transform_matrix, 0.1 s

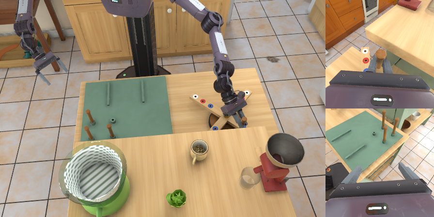R 528 -272 190, 31 63 -71, 92 -38 6, 110. L 606 706 161, 52 59 -61, 75 -66 0, 16. Camera 1347 530 1268, -55 -16 -82, -23 97 -3
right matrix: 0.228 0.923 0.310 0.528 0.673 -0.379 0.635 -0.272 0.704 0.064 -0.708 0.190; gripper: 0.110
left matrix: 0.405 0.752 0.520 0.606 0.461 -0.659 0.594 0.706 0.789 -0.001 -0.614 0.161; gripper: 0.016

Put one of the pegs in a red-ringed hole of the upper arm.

right matrix: 0.228 0.923 0.310 0.528 0.672 -0.379 0.636 -0.272 0.704 0.064 -0.707 0.190
left matrix: 0.405 0.752 0.519 0.606 0.461 -0.659 0.594 0.706 0.789 -0.001 -0.614 0.161; gripper: 0.000
